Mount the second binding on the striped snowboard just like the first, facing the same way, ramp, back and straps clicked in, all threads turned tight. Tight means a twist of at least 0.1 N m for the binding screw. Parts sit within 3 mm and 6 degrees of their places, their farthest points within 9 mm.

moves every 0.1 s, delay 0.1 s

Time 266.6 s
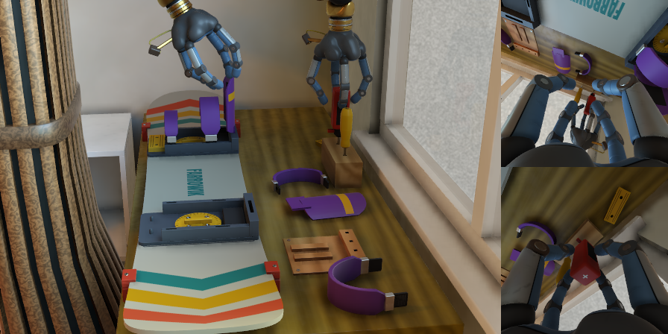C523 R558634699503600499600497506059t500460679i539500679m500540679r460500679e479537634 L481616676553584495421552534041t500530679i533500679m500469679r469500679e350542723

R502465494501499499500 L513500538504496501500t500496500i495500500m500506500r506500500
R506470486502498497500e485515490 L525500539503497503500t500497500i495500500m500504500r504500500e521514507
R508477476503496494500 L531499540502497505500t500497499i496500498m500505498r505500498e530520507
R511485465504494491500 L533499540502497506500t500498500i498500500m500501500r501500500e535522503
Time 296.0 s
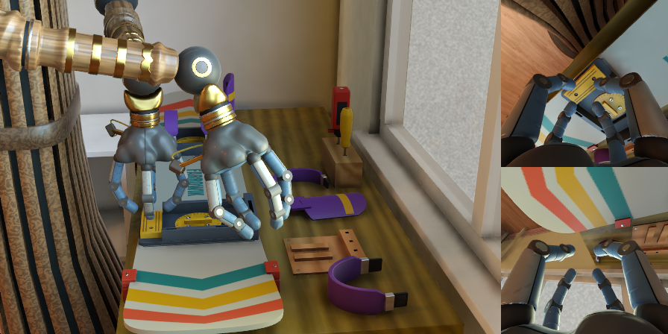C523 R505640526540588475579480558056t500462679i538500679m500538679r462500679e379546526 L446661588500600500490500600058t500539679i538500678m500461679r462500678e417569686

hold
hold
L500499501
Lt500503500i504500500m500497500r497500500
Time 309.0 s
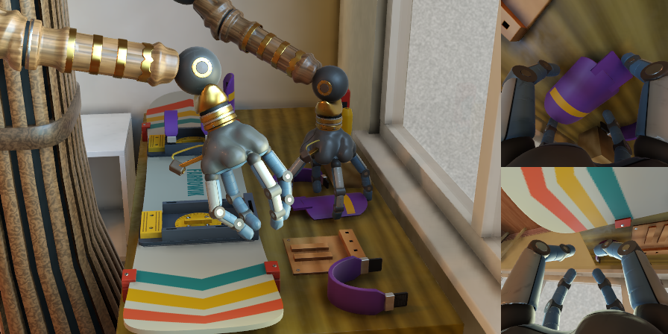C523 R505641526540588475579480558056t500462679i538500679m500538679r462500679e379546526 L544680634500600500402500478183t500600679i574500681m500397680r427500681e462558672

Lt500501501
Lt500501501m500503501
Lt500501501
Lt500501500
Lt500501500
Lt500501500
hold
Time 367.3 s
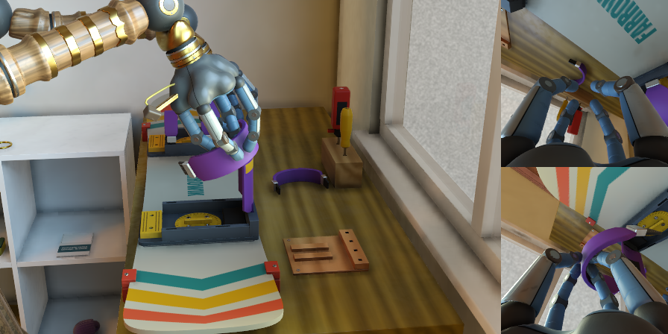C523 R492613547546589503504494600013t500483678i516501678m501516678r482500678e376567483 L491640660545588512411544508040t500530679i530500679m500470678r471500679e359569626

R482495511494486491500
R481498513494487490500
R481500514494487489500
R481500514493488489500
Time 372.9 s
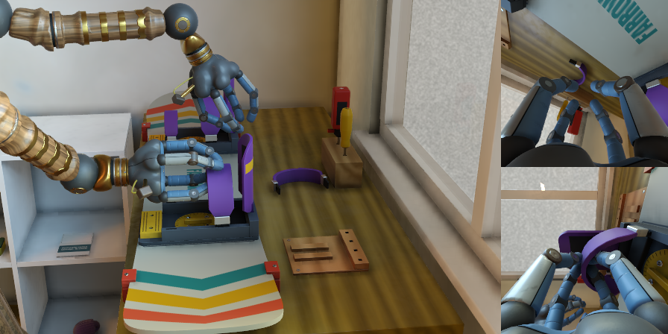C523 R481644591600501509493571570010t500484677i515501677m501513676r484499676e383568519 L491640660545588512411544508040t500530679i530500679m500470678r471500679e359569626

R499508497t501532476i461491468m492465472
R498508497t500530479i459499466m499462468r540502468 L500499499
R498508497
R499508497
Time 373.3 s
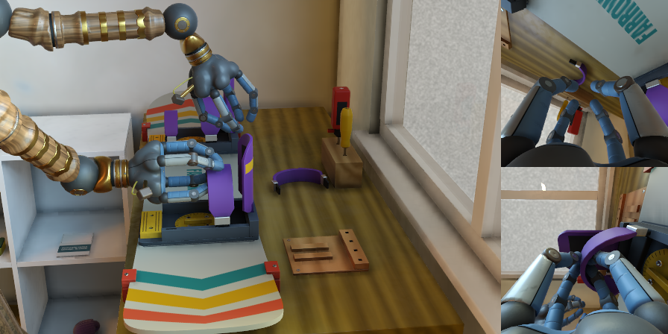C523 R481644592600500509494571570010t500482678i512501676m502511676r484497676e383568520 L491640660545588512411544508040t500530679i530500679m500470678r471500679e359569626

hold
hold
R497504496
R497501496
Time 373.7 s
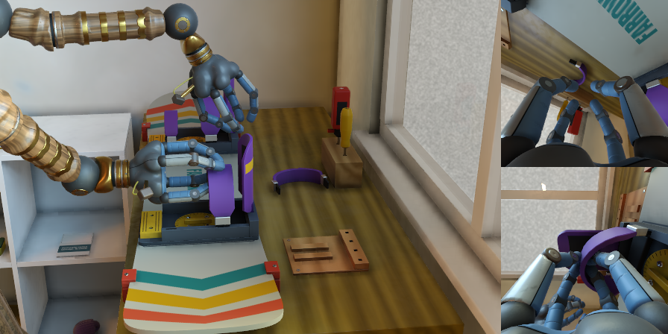C523 R481644592600500509494571570010t500482678i512502676m502512676r484497676e383568520 L491640660545588512411544508040t500530679i530500679m500470678r471500679e359569626

R497499497
R497497497
R497497497
Rm498461466r539501468
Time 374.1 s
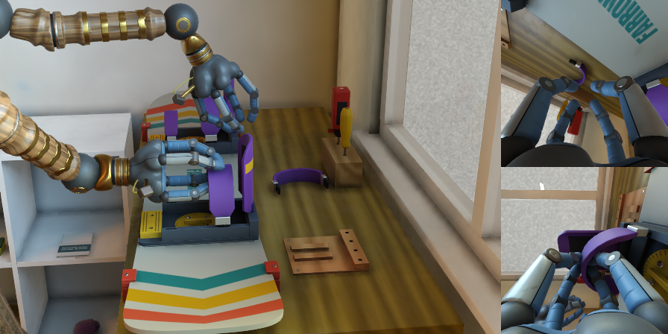C523 R481644591600501509493571570009t500484677i513503676m502513676r484499676e383569517 L491640660545588512411544508040t500530679i530500679m500470678r471500679e359569626

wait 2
Rt500515491i478498485m499478485r522500486
R497499498t500499500i499500500m500499500r501500500
Ri501500500m500501500r499500500
Rt500499499i501500499r499500499
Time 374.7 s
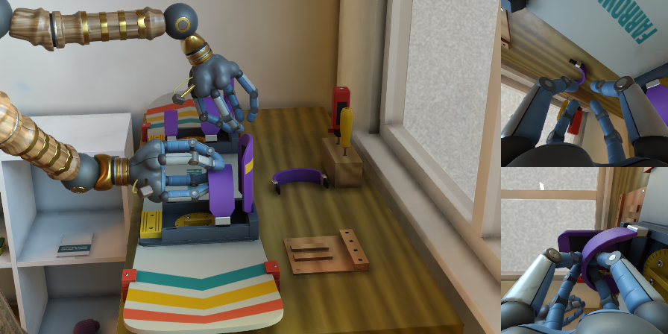C523 R481644591600501509493571570014t500482678i515504678m503515678r482499678e383569517 L491640660545588512411544508040t500530679i530500679m500470678r471500679e358569626

Rt500499499i501499499m499501499r499500499
Rt500498499i501499499m499501499r498500499
Rt500494501i508497500m498507500r493501501
Rt500493502i510496501m497510501
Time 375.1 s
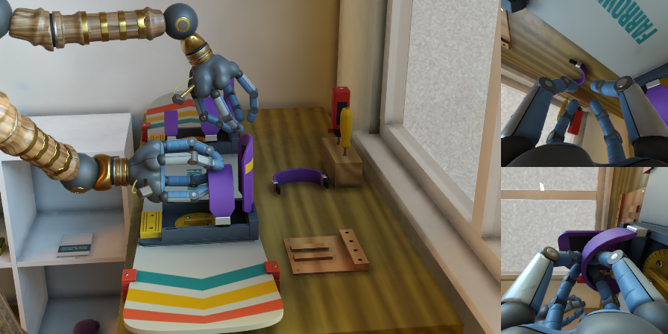C523 R481644591600501509493571570023t500477678i520503677m502520677r478499677e383569517 L491640660545588512411544508040t500530679i530500679m500470678r471500679e359569626

Rt500496502i511495502r495501502
Ri506497502m499504502
Ri504498502m500501501 L499499499
Ri504498502
R499500498
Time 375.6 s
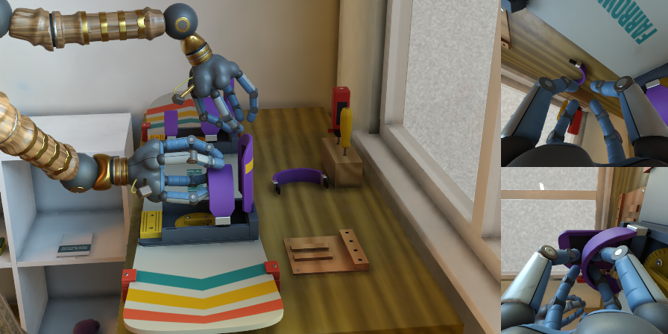C523 R481644591600501509493571570031t500475679i526501678m501526679r474500679e383569517 L491640660545588512411544508040t500530679i530500679m500470678r471500679e359569626

R494500497i503497501m499500500
R488499496i503497501
R482499496t500499500
R477499495
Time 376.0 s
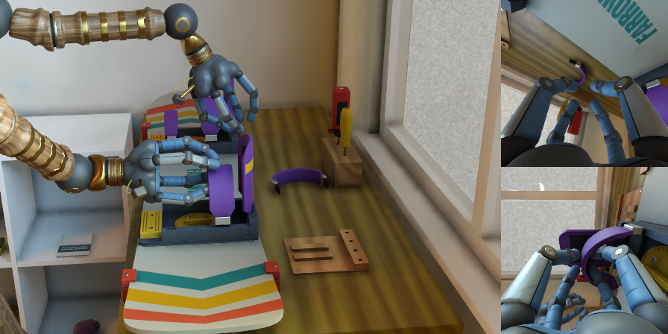C523 R475644590600502509492571570032t500474679i529499680m500526679r474500679e382569515 L491640660545588512411544508040t500530679i530500679m500470678r471500679e359569626

R475498496i500498500
R476498496i498499500
R480499497i497501499
R486500498i498502499
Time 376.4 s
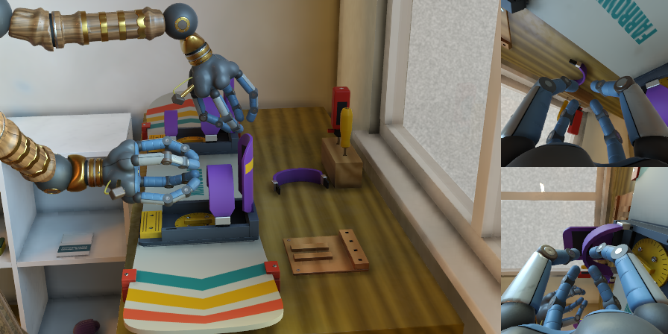C523 R466643589600502509492571570032t500474679i527498679m500526679r474500679e381569511 L491640660545588512411544508040t500530679i530500679m500470678r471500679e359569626

R493499499
Ri499501500
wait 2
L499500499
Re501505496 L499503499e500505500
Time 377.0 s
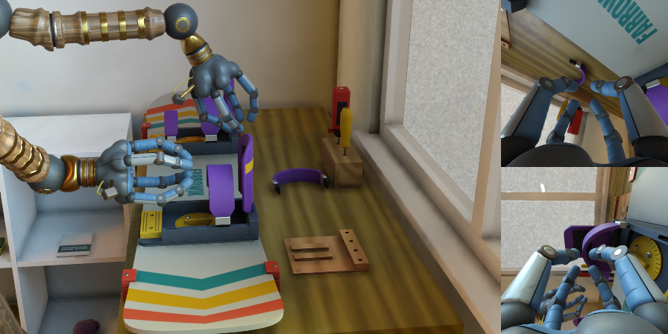C523 R464643589600501509493571570032t500474679i526500679m500526679r474500679e381569511 L491640660545588512411544508040t500530679i530500679m500470678r471500679e359569626

R499499499e502510491 L499508499e500510500
R499498499e502514487 L499512499e500514500
Re502516486 L500514499e500516500
Re502518486 L499516499e500518500
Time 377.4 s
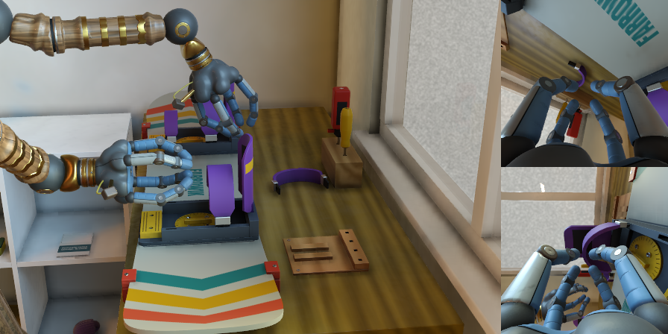C523 R464643590600502509493571570032t500474679i526500679m500526679r474500679e381575505 L491645660545588512411544508040t500530679i530500679m500470678r471500679e359574626

Re501518487 L499516499e500518500
Re501517488 L499515499e500517500
R499500499e501515491 L499513500e501515500
Re501512494 L499511500e501512500
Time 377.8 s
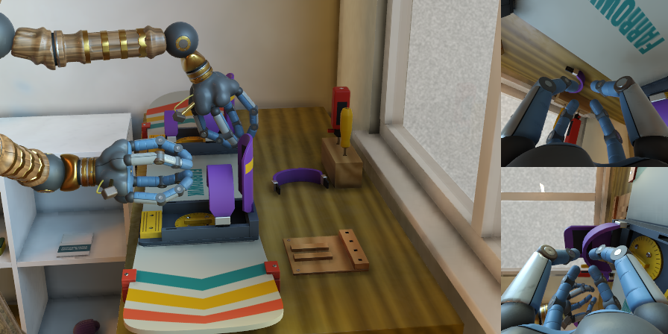C523 R464643589600502509492571570032t500474679i526500679m500526679r474500679e381582499 L491652660545588512411544508040t500530679i530500679m500470678r471500679e359582626

L500507499e501508500
hold
hold
hold
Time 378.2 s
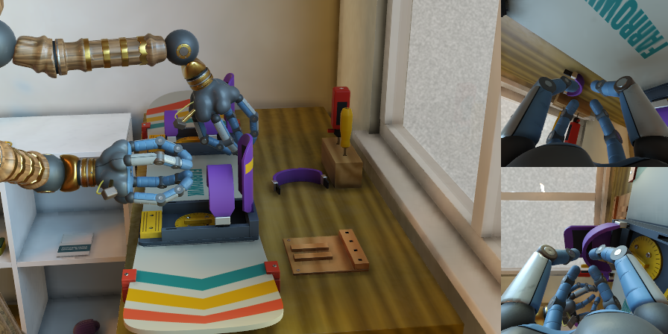C523 R464643589600501509493571570032t500474679i526500679m500526679r474500679e382584498 L491655660545588512411544508040t500530679i530500679m500470678r471500679e359584626

hold
R500499498500500502500 L501500501499498500500t500497500i498500500m500502501r503500500
R502498496501500505500 L504501502498495500500t500497499i497500499m500502499r504500498
R503496494503499508500 L509502504496492500500t500491496i487500495m500512495r513500494
R504494493503498511500 L512502505494490500500t500498499i499500499m500502499r502500499
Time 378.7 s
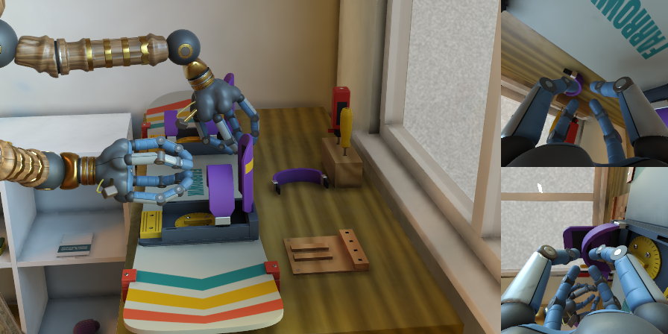C523 R465643589599507509489570571032t500474679i526500679m500526679r474500679e382583493 L493656661544589512410544503035t500527679i527500678m500472678r474500678e362584626

R505493491504498514500 L515502507493488501500t500494497i492500496m500509496r508500496
R506493490505498517500 L517503508492485501500t500503502i504500503m500496503r495500503
R507492489505499518500 L518503509492484501500t500499500i498500500m500502500r501500500
R507491489504499517500 L518504508492484501500t500494497i490500495m500509495r509500496
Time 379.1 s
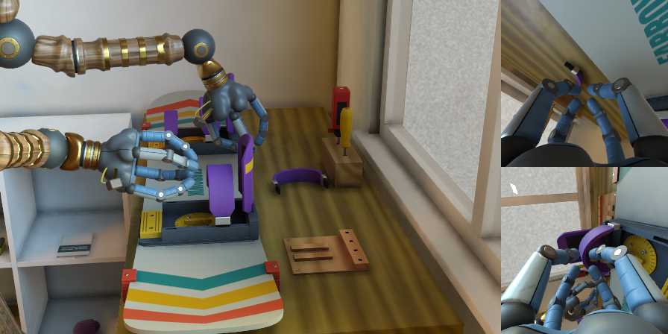C523 R467641585595529513472559575032t500474679i526500679m500526679r474500679e381581480 L500658664541591511412542479027t500524677i523500677m500477677r478500676e373584628

R507491489504499517500 L518504509493484501500t500502501i503500501m500497501r496500502
R506492489504499518500e502494479 L518503509493484501500i506500503m500494503
R507492489504499518500 L518503509493484501500
R507492490504500517500 L518503509493484502500i504500502
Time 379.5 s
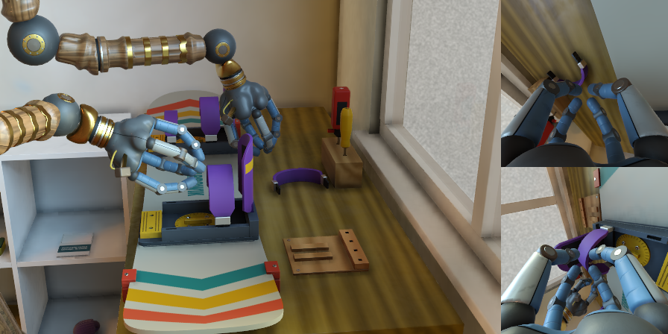C523 R470638580584552517457544579032t500474679i526500679m500526679r474500679e381578470 L509660667536593510419536453030t500525678i524500678m500476678r476500678e386582631

R509493487504501517500 L518503509493484502500
R511494486504502518500 L518503509494484501500
R514495481504503517500 L518503508494484501500
R515496477504505517500 L518504508494484501500
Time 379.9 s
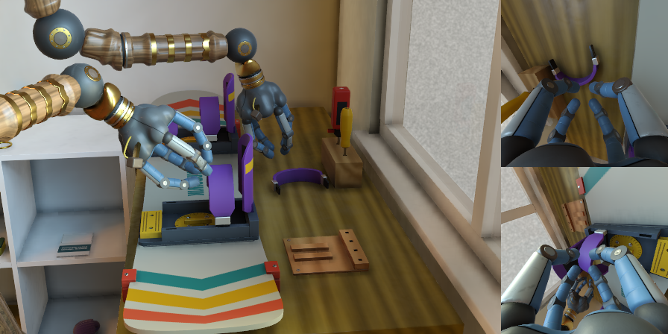C523 R475636573566572520449523583032t500474679i526500679m500526679r474500679e380577467 L518662671530595508435527429032t500526678i526500679m500474678r474500679e399579634

R519497473504507516500e502499499 L516506508495485501500
R521498471504508516500e503501502 L514509507496487501500
R522499468503508516500 L511511505496491501500
R523498468503509515500 L507511504497494501500
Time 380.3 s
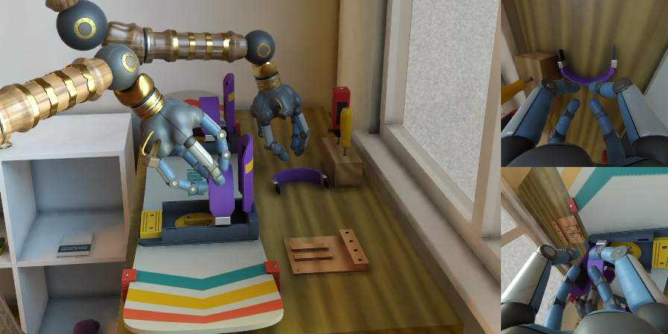C523 R482636561551584520455507589032t500474679i526500679m500526679r474500679e380577467 L525666674526596507449520416032t500526678i526500679m500474678r474500679e411575636

R523498468503510515500 L503509502499496500500
R522499469502510515500 L500507501
R521500470501511512500 L498504500
R520501472501512509500e505506526
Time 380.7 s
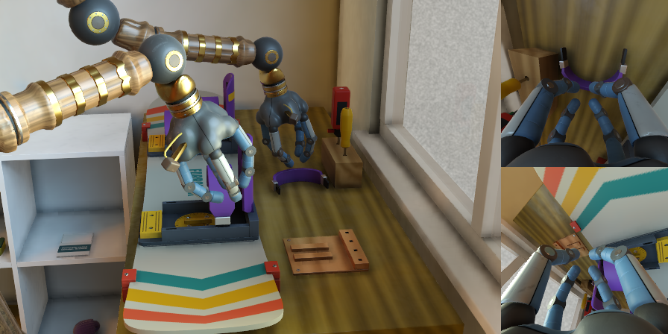C523 R492636545532593518471492595032t500474679i526500679m500526679r474500679e382580477 L526670675526596507453518414032t500526678i526500679m500474678r474500679e413573637

R518503473501513504500
R516504476501514499500
R514505477501516495500
R512507479501516493500
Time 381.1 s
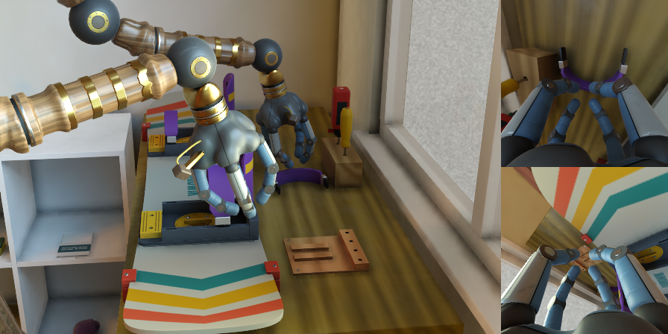C523 R500638534534593513492489599032t500474679i526500679m500526679r474500679e381581480 L526670675526596507453519414032t500526678i526500679m500474678r474500679e413573637

R510506482501514492500
R508504486502512493500
R506503490502508495500
R503503494501505496500
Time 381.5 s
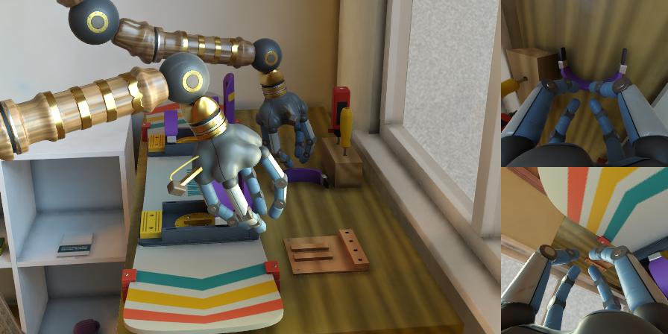C523 R503640527544589508508487599032t500474679i526500679m500526679r474500679e378580476 L526670675526596507453519414032t500526678i526500679m500474678r474500679e413573637

R501501496
R500499499500501499500
hold
hold
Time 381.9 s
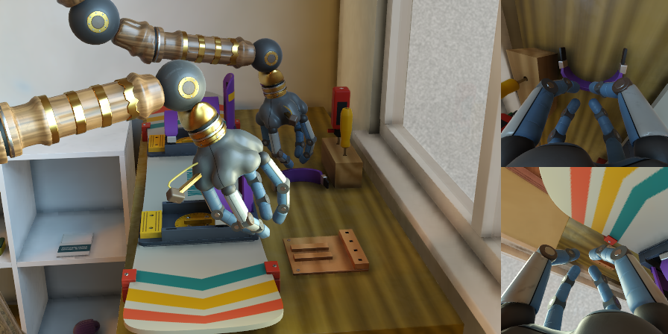C523 R504640526547588507511486598032t500474679i526500679m500526679r474500679e377580476 L526670675526596507453519414032t500526678i526500679m500474678r474500679e413573637

hold
hold
R498500500
R498500501
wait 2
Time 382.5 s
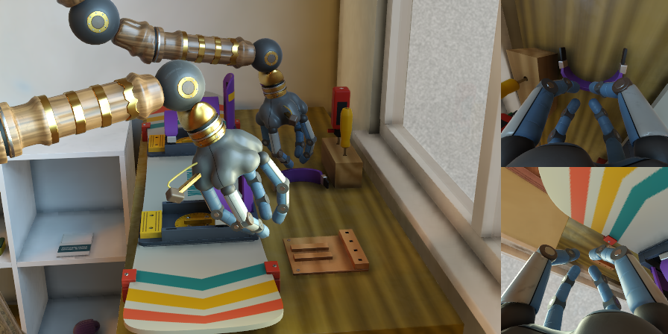C523 R504641526547588507511486598032t500474679i526500679m500526679r474500679e377580476 L526670675526596507453519414032t500526678i526500679m500474678r474500679e413573637

hold
L499504500
L499508500
L499512500500500501500
L499514500
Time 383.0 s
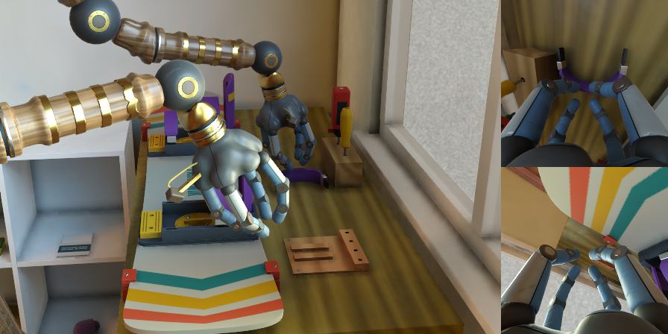C523 R504641526547588507511486598032t500474679i526500679m500526679r474500679e377580476 L526673675525597507453518414032t500526678i526500679m500474678r474500679e415572637

L499514500
L499513500
L499510500
L499506499
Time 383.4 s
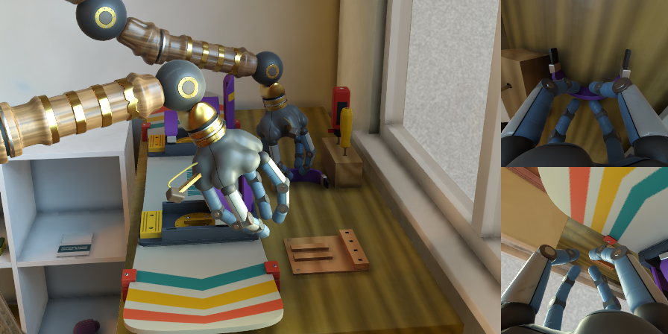C523 R504641526547588507511486598032t500474679i526500679m500526679r474500679e377580476 L526680675525597507453518414032t500526678i526500679m500474678r474500679e418571638

L499503499
hold
hold
Lt500498500i498500500m500502500r502500500
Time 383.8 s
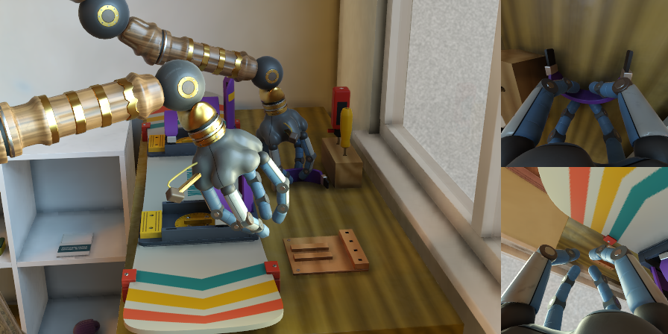C523 R504641526547588507511486598032t500474679i526500679m500526679r474500679e377580476 L526681675525597507453518414032t500526678i526500679m500474678r474500679e418571638

Lt500496500i495500500m500504500r504500500
Lt500496500r505500500
Lt500496500i495500500m500504500r505500500
Lt500496500i495500500m500504500r505500500
Lt500496500i495500500m500504500r505500500
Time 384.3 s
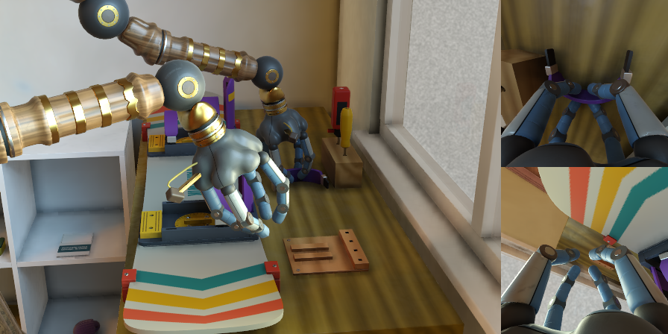C523 R504641526547588507511486598032t500474679i526500679m500526679r474500679e377580476 L526681675525597507453518414023t500521679i521500679m500478679r479500679e418571638

Lt500496500i495500500m500505500r505500500
Lt500499500i498500499m500501500r502500499
L499499500t500496497i493500495m500507496r507500495
Lt500493495i487500492m500512492r513500492
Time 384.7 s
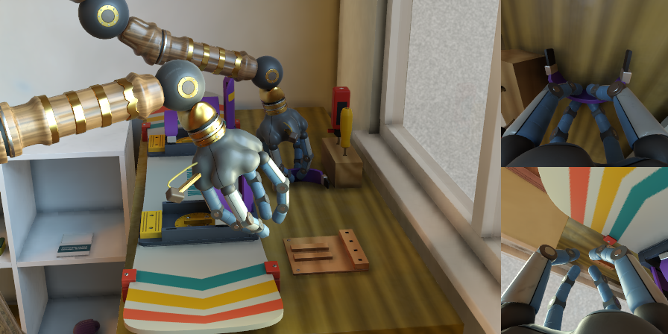C523 R504641526547588507511486598032t500474679i526500679m500526679r474500679e377580476 L526681675525597507453518414019t500519679i519500680m500480680r481500680e418571638

Lt500491494i485500491m500514491r515500491
Li486499493m500512493r514501493
Lt500492496i487498493
Li488498494
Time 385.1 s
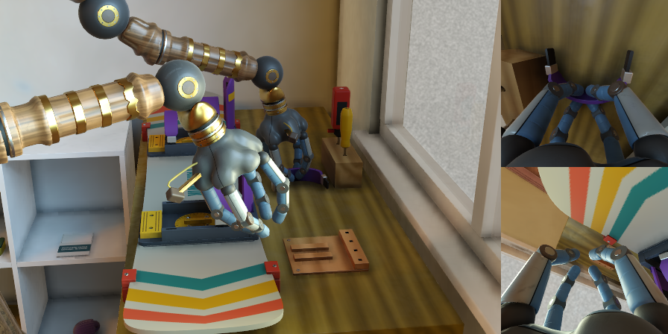C523 R504641526547588507511486598032t500474679i526500679m500526679r474500679e377580476 L526681675525597507453518414015t500517677i516501678m500483677r482500678e418571638

hold
hold
L499496500
L499492500
L498487499
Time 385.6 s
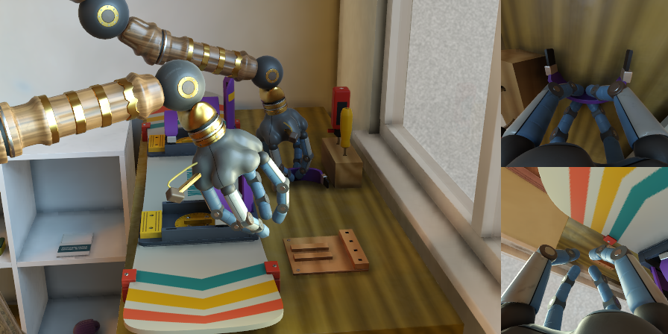C523 R504641526547588507511486598032t500474679i526500679m500526679r474500679e377580476 L526680675525597507453518414015t500517678i516501678m500483677r482500678e418571638

L497481498500501499500
L494477497501504499500
L489476495502507499500i488497493m501511494r514502492
L484478492503511498500
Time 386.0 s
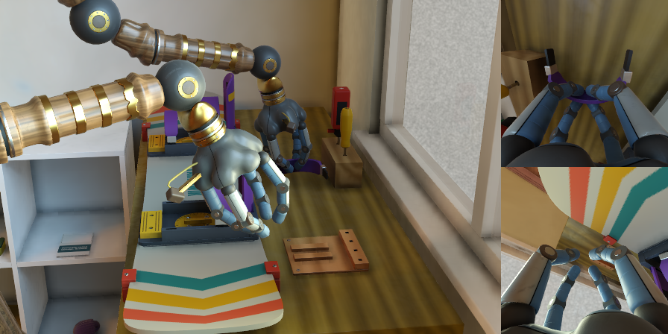C523 R504641526547588507511486598032t500474679i526500679m500526679r474500679e377580476 L524672674526596507449520416015t500517678i516501678m500483677r482500678e410575636

L481481490504514497500
L478485489504515496500
L477487488504516496500
L476487487505517496500
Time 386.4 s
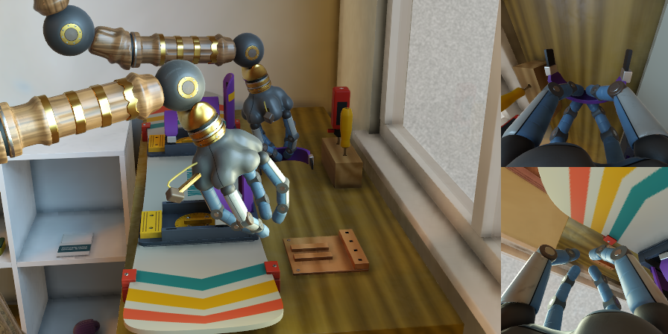C523 R504641526547588507511486598032t500474679i526500679m500526679r474500679e377580476 L516664670532594506434527430015t500517678i516501678m500483677r483500678e393581633

L476487487506517496500
L475488488506517496500i489496494
L476487488506517496500
L476487488506517496500
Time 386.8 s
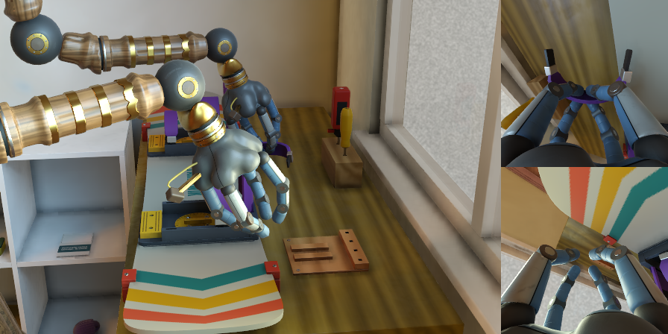C523 R504641526547588507511486598032t500474679i526500679m500526679r474500679e377580476 L505658665540592505421537452015t500517678i516501678m500482677r483500678e376584629

L476487488507516496500
L477488487507516495500
L477488487507516495500
L476487488508516496500
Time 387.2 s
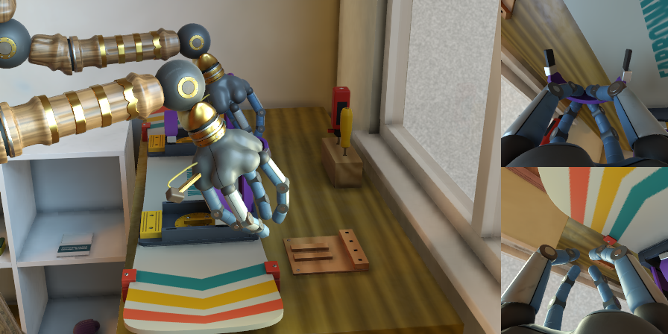C523 R504641526547588507511486598032t500474679i526500679m500526679r474500679e377580476 L495652659547588503415547478015t500517678i516501678m500482677r483500678e360584626

L476487488508515496500
L476487487508515496500r514503492
L477487487509515495500
L476488486509515495500
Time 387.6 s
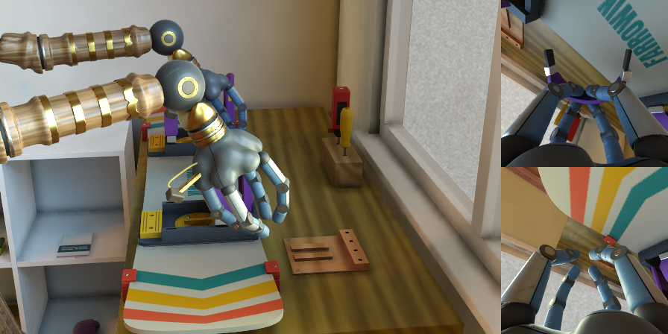C523 R504641526547588507511486598032t500474679i526500679m500526679r474500679e377580476 L485646654554584502416554505015t500517678i516500678m499482677r483500678e345582624

L475490484509515494500
L474492481508514493500
L474494476508513491500
L473497471508512490500
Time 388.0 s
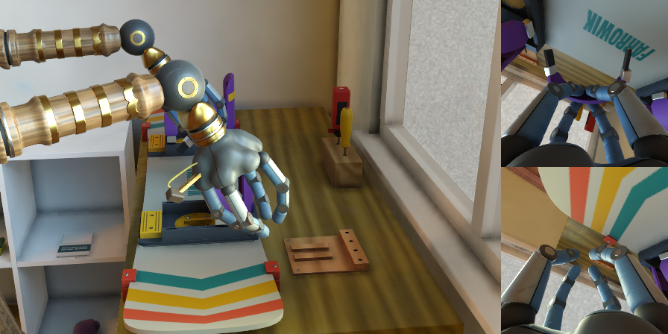C523 R504641526547588507511486598032t500474679i526500679m500526679r474500679e377580476 L473641645564577500428561533015t500517678i516500678m499482677r483500678e326576625

L471499467508511489500
L470500464508510487500
L471501463508510487500
L471501464509510487500t499491495i489496494m502511494r514504492
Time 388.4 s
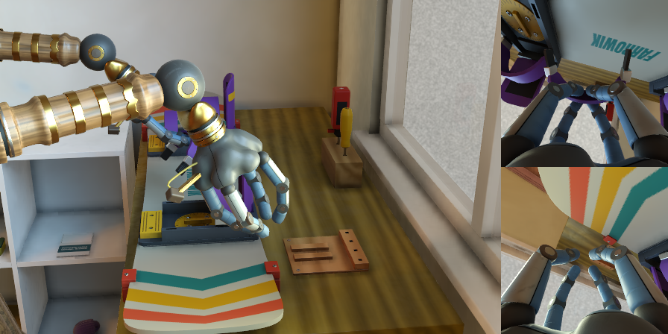C523 R504640526547588507511486598032t500474679i526500679m500526679r474500679e377580476 L461641632575566497444567549015t500517678i516500678m499482677r483500678e306567626

L471501464510510487500
L471502464510509487500
L474501464509508487500
L480501466508506486500
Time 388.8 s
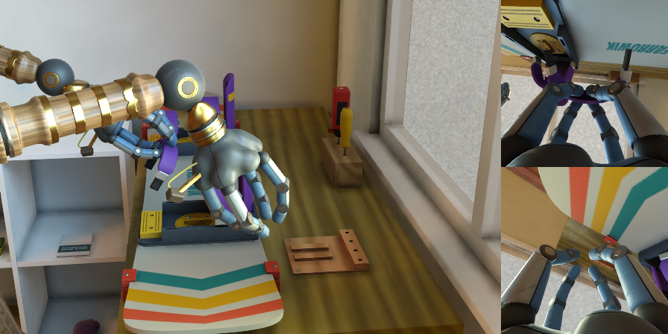C523 R504641526547588507511486598032t500474679i526500679m500526679r474500679e377580476 L449641617586550494465567565015t500517678i516500678m499482677r483500678e294558625

L488501467506505485500
L500501469504505484500
L509502471502504483500
L516503473499503483500
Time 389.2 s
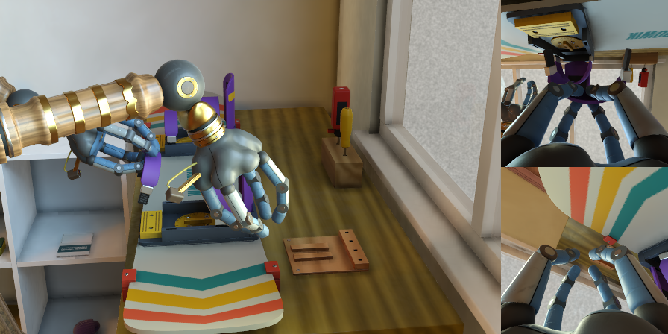C523 R504640526547588507511486598032t500474679i526500679m500526679r474500679e377580476 L446641601596526490489568572015t500517678i516500678m499482677r483500678e297560621

L520504475498502483500
L519505480499502486500
L514508484499502489500
L508509489499501493500
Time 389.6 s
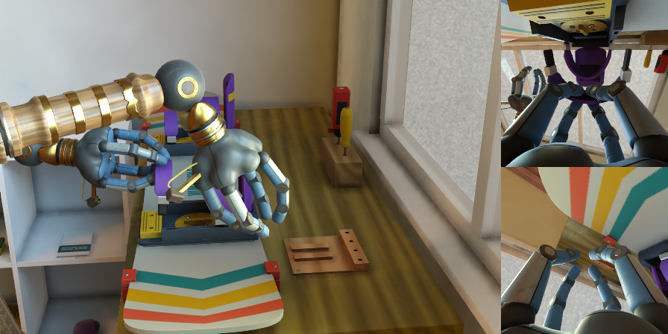C523 R504641526547588507511486598032t500474679i526500679m500526679r474500679e377580476 L453642591599506487505570571015t500517678i516500678m499482677r483500678e311569619

L504508495500501497500
L501505499500501499500t499491495i490495495m503511495
L500503500
hold
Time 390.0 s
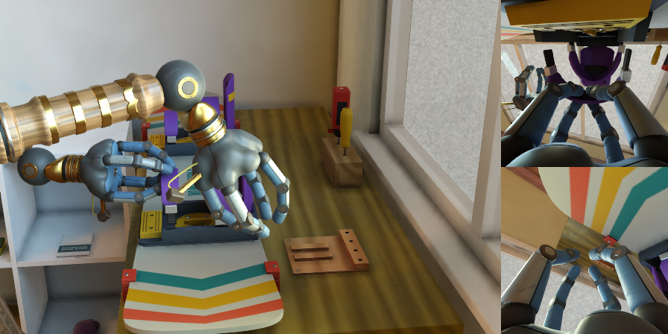C523 R504641526547588507511486598032t500474679i526500679m500526679r474500679e377580476 L455646589599501486509571570015t500517678i516500678m500482678r483500678e315571618

L499500501
hold
hold
hold
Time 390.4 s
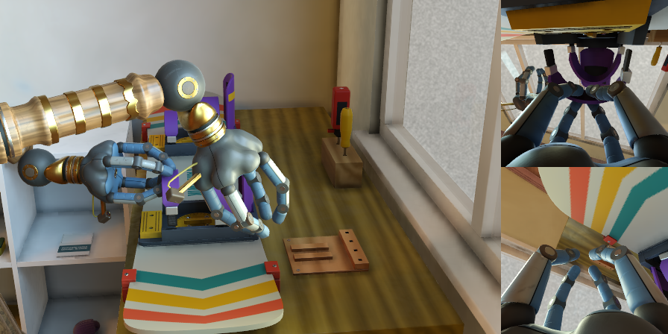C523 R504641526547588507511486598032t500474679i526500679m500526679r474500679e377580476 L455646589599501486509571570015t500517678i516500678m500482678r483500678e315571618

hold
hold
L499500501
hold
L499499501
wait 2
L498501501
L498502501501501499500
L498503501
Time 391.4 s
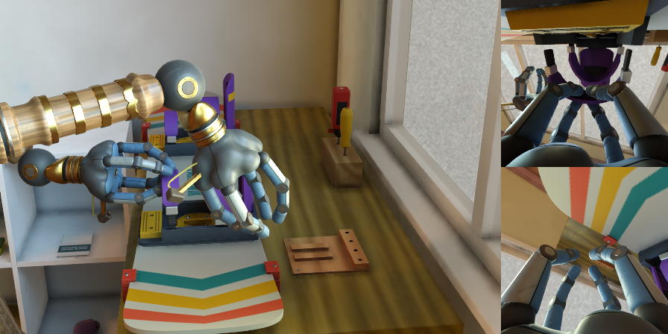C523 R504641526547588507511486598032t500474679i526500679m500526679r474500679e377580476 L455646589599501486509571570015t500517678i516500678m500482678r483500678e315571619

L498504501501501500500
L498504501
L498503500
hold
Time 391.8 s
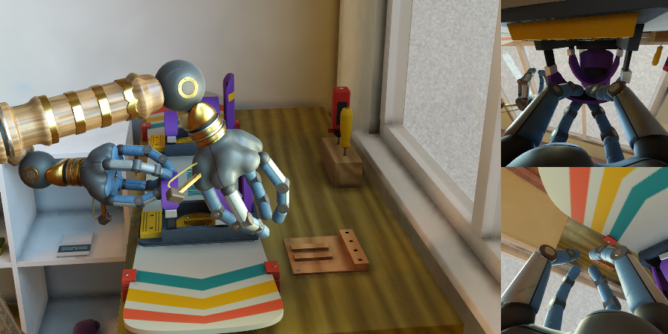C523 R504641526547588507511486598032t500474679i526500679m500526679r474500679e377580476 L454648590599501485510570571015t500517678i516500678m500482678r483500678e316572620

L499501500
Lt499491495i489495494m503512493
Lt499491495
Lt499491495
